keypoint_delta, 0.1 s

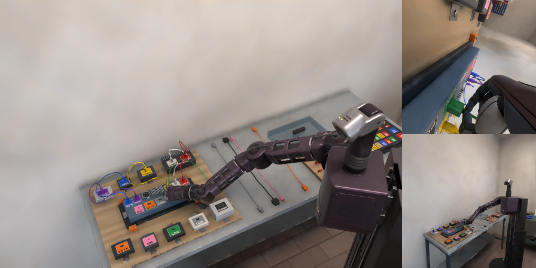R -205 1227 1054, -43 40 81, -89 -3 -46, 0, tips 14 31 91, 16 45 93, 6 38 53, -8 36 47, -18 35 43. Base. Camera 1311, -4 65 75, 100 6 0

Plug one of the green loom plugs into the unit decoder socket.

R500499501505500502497500498t501498499i500504498m499499505r500499504l501498506 B500500500
